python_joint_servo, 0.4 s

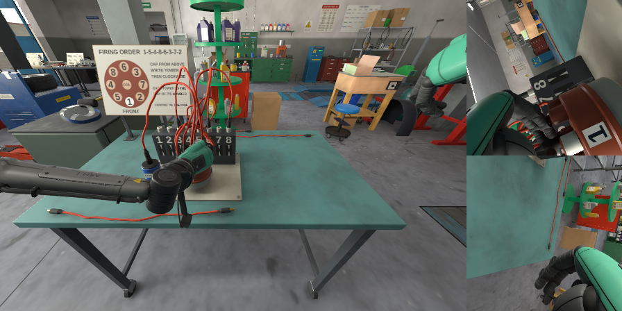R joints 153 76 -98 119 84 -99 -19, 448 -365 1145, 22 -68 -70, 77 56 -31, 24, tips 15 28 124, 23 66 125, 7 66 125, -10 40 66, -21 39 60. L joints 125 44 -125 126 5 -65 32, 600 126 946, 83 48 -28, -51 86 -2, 9, tips 14 -35 124, 24 -58 125, 7 -61 125, -10 -43 56, -22 -42 51. Torso joints 168. Base. Head 0 22. Camera 193 0 1227, 82 0 -57, 0 -100 0
right.servo_j([2.670, 1.333, -1.702, 2.079, 1.468, -1.720, -0.340])
right.gripper.move(0.024)
right.move_thumb(0.015, 0.028, 0.124)
right.move_index(0.023, 0.066, 0.125)
right.move_middle(0.007, 0.066, 0.125)
right.move_ring(-0.010, 0.040, 0.066)
right.move_little(-0.021, 0.039, 0.060)
left.servo_j([2.178, 0.777, -2.177, 2.198, 0.084, -1.143, 0.563])
left.gripper.move(0.009)
left.move_thumb(0.014, -0.035, 0.124)
left.move_index(0.024, -0.058, 0.125)
left.move_middle(0.007, -0.061, 0.125)
left.move_ring(-0.010, -0.043, 0.056)
left.move_little(-0.022, -0.042, 0.051)
torso.move(0.168)
base.move(0.000, 0.000, 0.000)
head.move(0.000, 0.385)

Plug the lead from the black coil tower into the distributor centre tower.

left.servo_j([2.178, 0.776, -2.178, 2.197, 0.083, -1.143, 0.562])
left.gripper.move(0.020)
left.move_thumb(0.014, -0.028, 0.124)
left.move_index(0.024, -0.064, 0.125)
left.move_middle(0.008, -0.066, 0.125)
left.move_ring(-0.010, -0.042, 0.057)
left.move_little(-0.021, -0.042, 0.051)
head.move(0.002, 0.387)
